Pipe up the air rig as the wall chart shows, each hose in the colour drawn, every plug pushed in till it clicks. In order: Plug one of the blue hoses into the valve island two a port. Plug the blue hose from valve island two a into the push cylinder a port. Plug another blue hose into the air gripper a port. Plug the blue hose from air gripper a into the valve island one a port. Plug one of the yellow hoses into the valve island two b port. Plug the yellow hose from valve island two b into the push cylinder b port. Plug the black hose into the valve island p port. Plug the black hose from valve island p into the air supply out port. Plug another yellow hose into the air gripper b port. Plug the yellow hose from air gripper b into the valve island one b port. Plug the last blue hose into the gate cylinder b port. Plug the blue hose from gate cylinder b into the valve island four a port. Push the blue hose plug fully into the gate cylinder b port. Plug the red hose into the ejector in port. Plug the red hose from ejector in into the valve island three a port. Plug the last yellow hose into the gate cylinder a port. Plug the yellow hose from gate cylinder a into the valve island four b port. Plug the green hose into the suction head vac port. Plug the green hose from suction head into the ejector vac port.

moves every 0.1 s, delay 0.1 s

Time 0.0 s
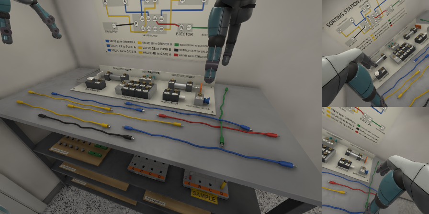C536 R534529327500600500547500588119t521486652i530630654m506630655e622518265 L391518373500600500453500412119t521514652i530370654m506370654e342555295 E529536

hold
Li499500500m500502500
Li497500500m500524498
Li494500500m500554482
Li493500499m502567454
Lm503549448
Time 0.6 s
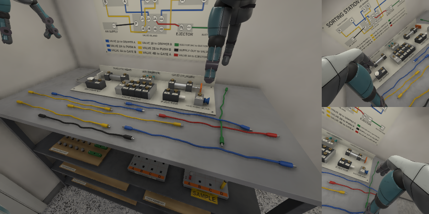C536 R534529327500600500547500588119t521486652i530630654m506630655e622518265 L391518373500600500453500412102t521514652i526371653m505411645e342555295 E529536

Lm502522462
hold
Lm500502492
Lm500500494
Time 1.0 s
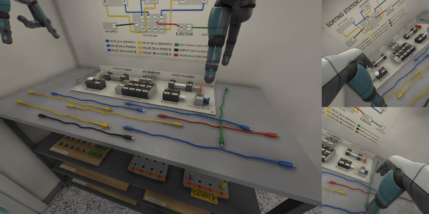C536 R534529327500600500547500588119t521486652i530630654m506630655e622518265 L391518373500600500453500412083t521514652i522375654m508446598e342555295 E529536

hold
Ri501500500m501500500
Ri503500500m502500500
Rm503500500
Ri503501500
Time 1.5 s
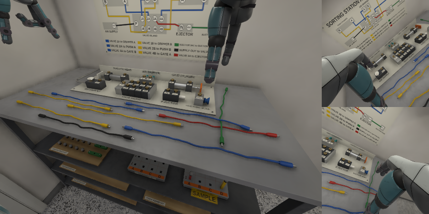C536 R534529327500600500547500588119t521486652i531629654m507630655e622518265 L391518373500600500453500412083t521514652i522375654m508446593e342555295 E529536

hold
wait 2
Ri500497501 L501501499i499501500
Rt500503501i500494501m500496500e502496497 L508507492t500497501i499504500
Rt500507501i500491501m500493500e501490495 L517514484t500493501i500507500
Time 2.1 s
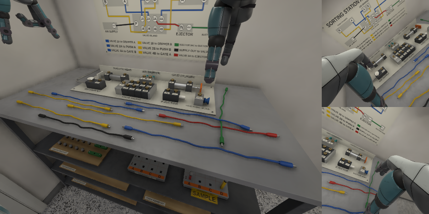C536 R534529327500600500547500588119t521486652i534630654m509630655e622518265 L391518373500600500453500412083t521514652i522375654m508446593e342555295 E529536

Rt500510501i500490500m500490500e502487493 L524519477t500490501i500507499
Rt500511501i500490500m500489500e503489493 L527522474t500489501i500507499
Rt500510500i500490500m500489500e502488493 L530524472t500490500i500507499
Rt500510500i500490500m500489500e503488492 L530525472t500490500i500508500
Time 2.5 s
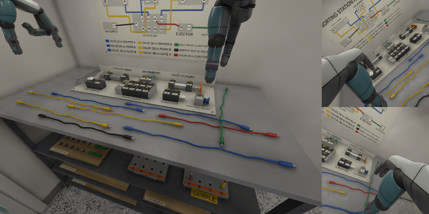C536 R534529327500600500547500588101t522497653i534617655m509620654e623514263 L400526364500600501453501412067t522503653i522386655m508446593e343563294 E529536

R500499500t500511500i500489500m500489500e502488492 L528522474t500489500i500510496e499515492
Rt500511500i500489500m500489500e502488493 L524520477t500490499i501511491e496510489
Rt500511500i500489500m500489500e502488493 L520516481t500490493i502510485e498508493
Rt500510500i500489500m500489500e502490493 L515513486t502490487i503509485
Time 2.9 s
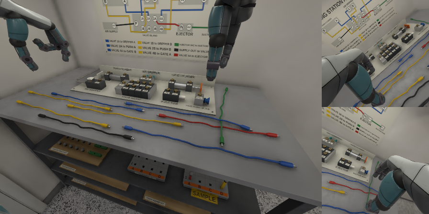C536 R534529327500600500547500588075t521509653i534603655m509606655e623508260 L411535354499600501453500412048t522491653i522399651m508446593e343570291 E529536

Rt500509500i500495500m500489500 L509507493t502490483i502509490
Rt500509500i500495500m500495500 L503502498i502509496
Rt500502500i500496500m500495500 Lt500494492i501510499
Rt500503500 Lt500492496i501506499
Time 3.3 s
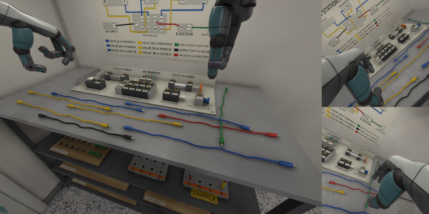C536 R534529327500600500547500588052t521521653i534594655m509593655e624506258 L416538350500600500453500412029t524478637i525411636m508446593e343573290 E529536

Rt500500499i500499500m500499500 Lt500490498i500506499
Rt500508499i500496499m500497499 Li500504500
Rt500501500i500499500m500499500 L500501500t500493500
Rt500502500i500498500m500498500 Lt500499500
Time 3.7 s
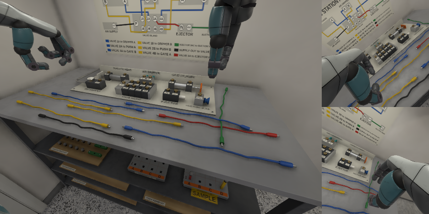C536 R534529327500600500547500588046t522524653i534590655m509591654e624506258 L416538350500600500453500412015t524468633i526419635m508446593e343573290 E529536

R500501500t500499500i500502500m500501500e501497499 Lt500499500e500500498
Re502497498 Lt500498500
Re501495498 Lt500501500i500501500e500499497
Re501496499 Lt501498499i501504499m500500498e500500497
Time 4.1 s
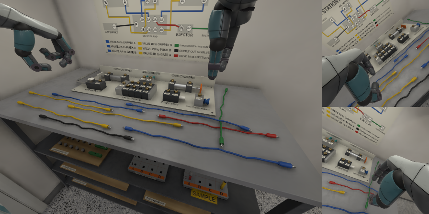C536 R534530327500600501547500588044t522526653i534590654m509590654e624506258 L416540350500600500453500412011t524465633i526421636m508446592e343574290 E529536

Re501495498 Lt500499500i500500499m500500501e500498496
Re501494498 Li500498500m500500501e501498495
Re501493498 Lt500499500i500498500e501499495
Re501493498 Lt500499500e501499494
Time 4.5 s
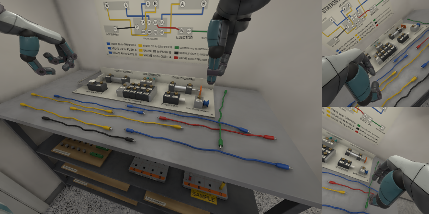C536 R535534328500600500547500588044t522526653i534591654m509591654e625508259 L416544351500600500453500412010t524464633i526421635m508446593e344577289 E529536

Re502494498 Le501499493
Re502491497 Le502498493
R500501500e502491497 Le502499492
Re502491497 Le502498492
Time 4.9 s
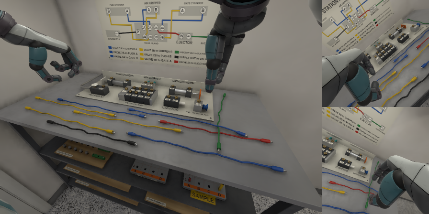C536 R535541329500600500547500588044t522526653i534591654m509591654e626512259 L417551353500600500453500412009t524463633i527421635m508446593e345583288 E529536

Re502491497 Le502498491
Re502490497 L500501500e503498491
Re502489497 Le503498491
Re501490498 Le503498491
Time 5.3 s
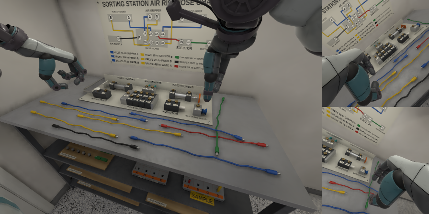C536 R536549331500600500547500588044t522526653i534591654m509591654e628516260 L418559354500600500453500412009t524463633i527421635m508446593e347591286 E529536

R500501500e501491498 Le503497491
Re501491498 Le504497490
Re501489497 Le504497489
Re501488497 L500501499e504497488
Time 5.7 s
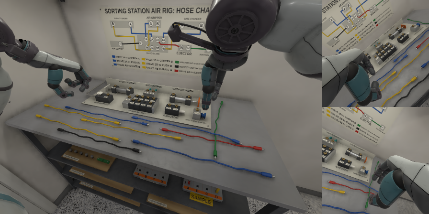C536 R537558333500600500547500588044t522526653i534591654m509591654e629520261 L419567356500600500453500412009t524463633i527421635m508446593e350598284 E529536

Re501488497 L500501499e504496489
Re501489497 Le505496489
Re500488496 Le505495489
Re500487496 Le505495488
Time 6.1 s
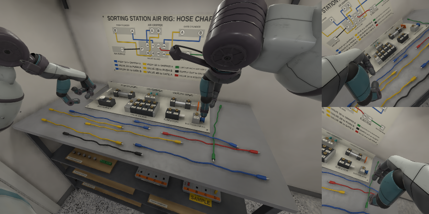C536 R539567335500600500547500588044t522526653i534591654m509591654e630524262 L420577358500600500453500412009t524463633i527421635m508446593e353606282 E529536

R500501499e500487495 Le505494488
Re500487495 Le505494487
Re499487495 Le505493487
Re499486494 Le505493486
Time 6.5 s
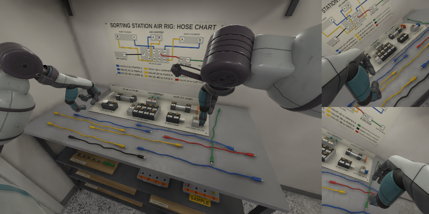C536 R540577338500600500547500588044t522526653i534591654m509591654e632529263 L422587361500600500453500412009t524463633i527421635m508446593e356613280 E529536

Re498485494 Le506493486
Re498484493 Le506492486
Re497484492 L500499500e506492486
Re496483491 Le506491485
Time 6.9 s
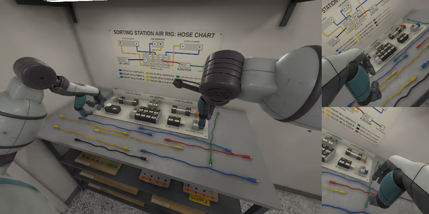C536 R542588342500600500548500588044t522526653i534591654m509591654e633533265 L424597365500600500453500412009t524463633i527421635m508446593e360621278 E529536

Re495481490 Le506490485
R500499499e494480489 Le506490485
Re494483490 L500500499e506492487
Re495486491 Le505493490
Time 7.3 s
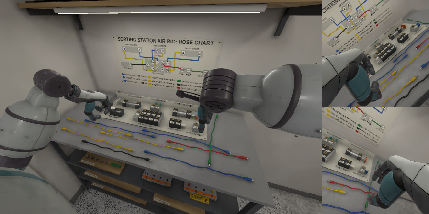C536 R546599348500600500547500588044t522526653i534591654m509591654e634537268 L427608372500600500453500412009t524463633i527421635m508446593e366628279 E529536

Re495489492 L500500500e504494492
R500498501e495489493 Le503495494
R500497501e496490493 L501498500e503495495
Re497493494 L500498500e502496496
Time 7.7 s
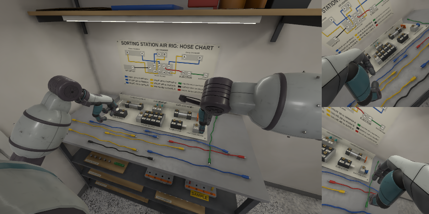C536 R549606354500600500548500588044t522526653i534591654m509591654e635538270 L430616378500600500453500412009t524463633i527421635m508446593e371633281 E529536

R500498499 Le501497497
hold
R500498500 L500499500
hold
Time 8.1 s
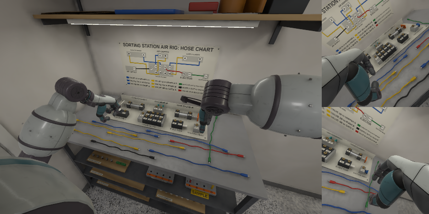C536 R551609358500600500547500588044t522526653i534591654m509591654e636539272 L432618381500600500453500412009t524463633i527421635m508446593e374634283 E529536

R500497501
R500498500
hold
hold
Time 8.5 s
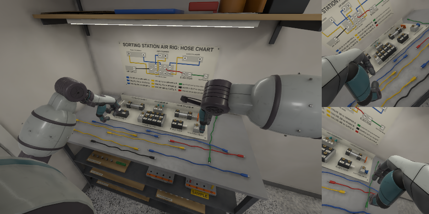C536 R551609357500600500547500588044t522526653i534591654m509591654e636539272 L432618381500600500453500412009t524463633i527421635m508446593e374634283 E529536

hold
B500502501
B501506503
B503511505
B504516507
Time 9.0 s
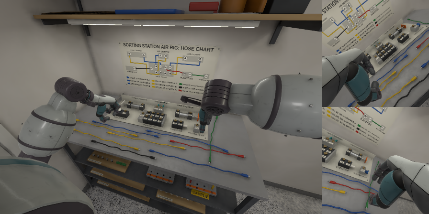C536 R551608357500600500548500588044t522526653i534591654m509591654e635539272 L432618381500600500453500412009t524463633i527421635m508446593e373634283 E529536

B505520509
B505524511
B506528512
B507531514
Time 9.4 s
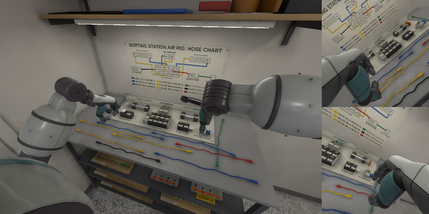C536 R551608357500600500547500588044t522526653i534591654m509591654e635539271 L432618381500600500453500412009t524463633i527421635m508446593e373634283 E529536

B508534515
B508536517
B508538517
B508539518
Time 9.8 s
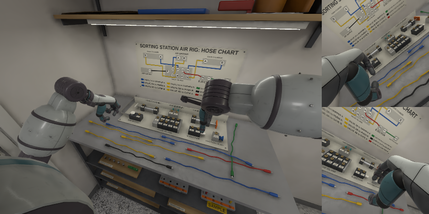C536 R551608357500600500547500588044t522526653i534591654m509591654e635539272 L432618381500600500453500412009t524463633i527421635m508446593e373634283 E529536

B508540518
B508540518
B509539517
B509538517
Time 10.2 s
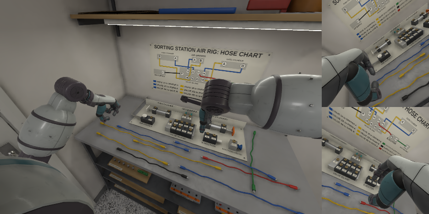C536 R551608357500600500547500588044t522526653i534591654m509591654e636539272 L432618381500600500453500412009t524463633i527421635m508446593e374634283 E529536

B508536516
B507534515
B506531514
B506528513
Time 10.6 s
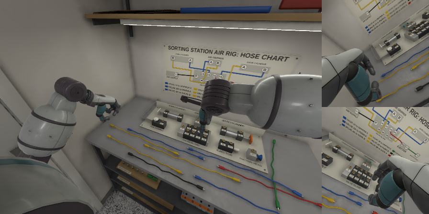C536 R551608357500600500548500588044t522526653i534591654m509591654e636539271 L432618380500600500453500412009t524463633i527421635m508446593e374634282 E529536

B505524511
B505519509
B504515507
B503510505
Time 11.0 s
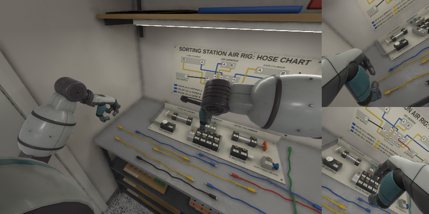C536 R551608357500600500547500588044t522526653i534591654m509591654e636539271 L432618380500600500453500412009t524463633i527421635m508446593e374634283 E529536

B501506502
hold
hold
hold
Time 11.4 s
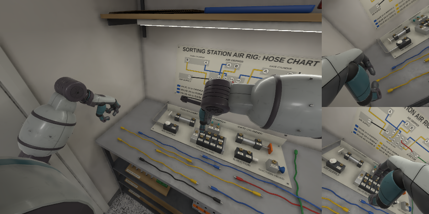C536 R551608357500600500548500588044t522526653i534591654m509591654e636539271 L432618380500600500453500412009t524463633i527421635m508446593e374634283 E529536

hold
hold
hold
hold
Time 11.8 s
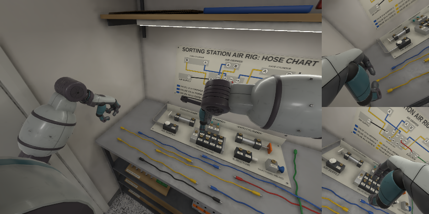C536 R551608357500600500547500588044t522526653i534591654m509591654e635539272 L432618381500600500453500412009t524463633i527421635m508446593e373634283 E529536

hold
hold
E491503
E467510
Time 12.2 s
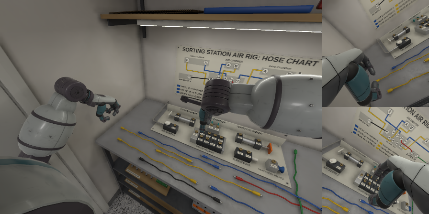C536 R551608357500600500547500588044t522526653i534591654m509591654e636539272 L432618381500600500453500412009t524463633i527421635m508446593e374634283 E529536

E435521
E409529
E401532
E416527
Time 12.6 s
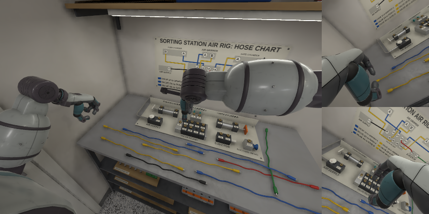C540 R523607365500600500529500596044t522526653i534591654m509591654e624537298 L402616364500600500471500404009t524463633i527421635m508446593e365633256 E517540

E446517
hold
hold
hold
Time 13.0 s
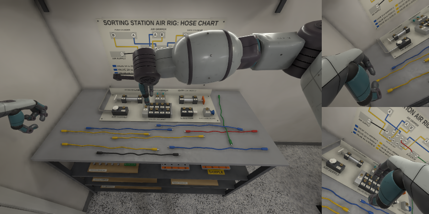C545 R483605366500600500500500600044t522526653i534591654m509591654e598535330 L368614331500600500500500400009t524463633i527421635m508446593e362630217 E501545

hold
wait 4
R500501499499499500500
R499501497499498500500e502506500
R499501496498497500500e503510500
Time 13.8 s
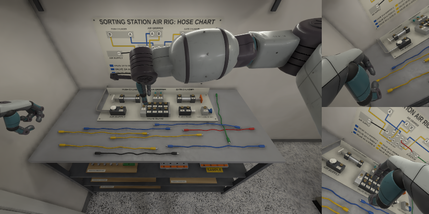C545 R482605366500600500499500600044t522526653i534591654m509591654e597535331 L366614329500600500501500400009t524463633i527421635m508446593e362630216 E500545

R499502495497496500500e504513499
R499503494497494500500e506514499
R498503493497493500500e506517498
R499503491496493500500e507520498
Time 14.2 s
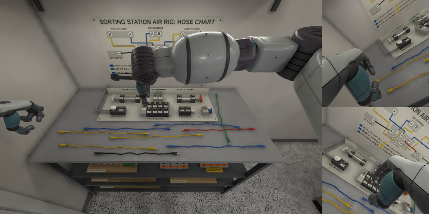C545 R481605364500600497493503600044t522526653i534591654m509591654e599540331 L366614329500600500501500400009t524463633i527421635m508446593e362630216 E500545

R499501491496492501500e508521497
R500503491496491501500e510524496
R502503491496490501500e511527495
R503501491496489501500e511527493
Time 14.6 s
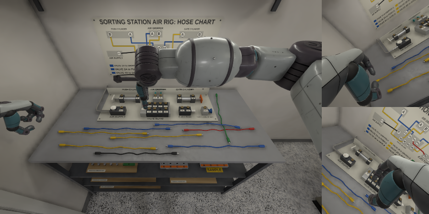C545 R481606360500600491481509598044t522526653i534591654m509591654e602549330 L366614329500600500501500400009t524463633i527421635m508446593e362630215 E500545

R504503490496489501500e512530492
R505502491496488502500e513532491
R507502491496487502500e514533489
R509503492497487502500e514534487
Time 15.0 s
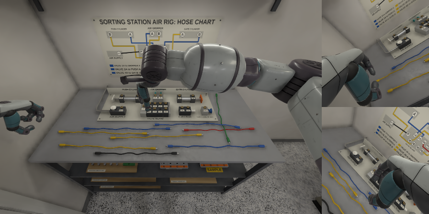C545 R482607356501599486466513593044t522526653i534591654m509591654e607560327 L366614329500600500501500400009t524463633i527421635m508446593e362630216 E500545

R512501494498487503500e515533485
R514503494498487503500e515535483
R516504494499486503500e515535481
R518502496500486503500e515533479
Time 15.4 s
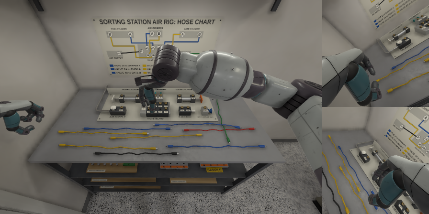C545 R487608352500598483448515584044t522526653i534591654m509591654e613574321 L366614329500600500501500400009t524463633i527421635m508446593e362630215 E500545

R521503497501487502500e515533478
R524505497502487502500e516533476
R525505498502487502500e516532474
R527505498503487502500e516530472
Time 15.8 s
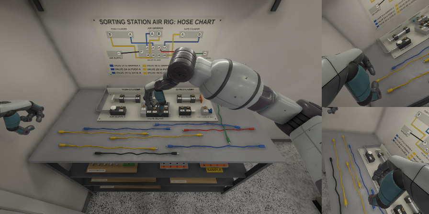C545 R495609351500599485432511573044t522526653i534591654m509591654e620588312 L366614329500600500501500400009t524463633i527421635m508446593e362630215 E500545

R529506498504487502500e516528471
R531508499505488502500e517526470
R532508499505488502500e516524470
R533507499506489501500e515521469
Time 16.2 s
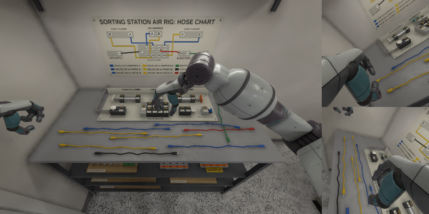C545 R507611351499600491420505559044t522526653i534591654m509591654e627600300 L366614329500600500501500400009t524463633i527421635m508446593e362630215 E500545

R534508498506489500500e514520468
R534508498507490499500e514517468
R534508498507490499500e514515469
R534508498507491499500e514513470
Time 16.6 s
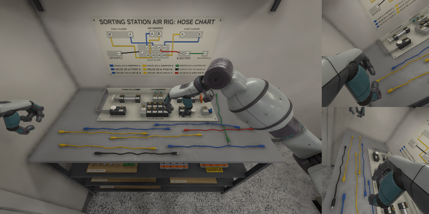C545 R521614351498600500411498546044t522526653i534591654m509591654e633608286 L366614329500600500501500400009t524463633i527421635m508446593e362630216 E500545

R534507498508491498500e513511470
R533507497508491498500e512509471
R532505497507492497500e512506472
R530507496507492497500e511505474
